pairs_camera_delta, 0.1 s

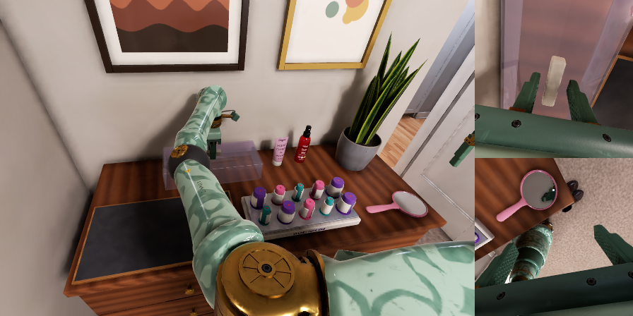R 660 16 645, -6 76 64, 99 11 -4, 110. L -93 -22 859, -7 76 64, 21 64 -74, 40. Base. Camera 638, 6 -76 -64

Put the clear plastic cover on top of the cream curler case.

R: position x=+0 y=+0 z=+0 | L: position x=+0 y=-1 z=+1 rotation rx=+0.0 ry=+0.2 rz=-0.2 | base forward=+0 left=+0 turn_left=+0.0
